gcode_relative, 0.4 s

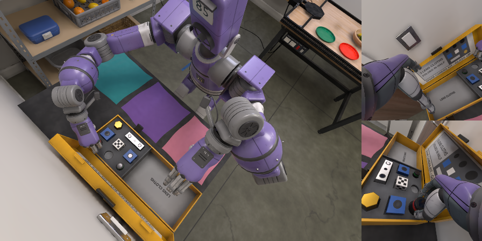R 585 -101 889, 0 0 -100, 37 93 0, 31, tips 15 20 124, 24 66 125, 6 66 125, -10 44 55. L 493 212 1151, 0 0 -100, -100 0 0, 96, tips 15 12 123, 21 -106 124, 4 -106 125, -13 -107 122. Base. Camera 641 188 1663, -44 -13 -89, -64 73 21

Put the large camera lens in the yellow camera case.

T1 G91 G1 X0.1 Y0.0 Z-4.7 A0.0 B0.0 C0.0 S16.4
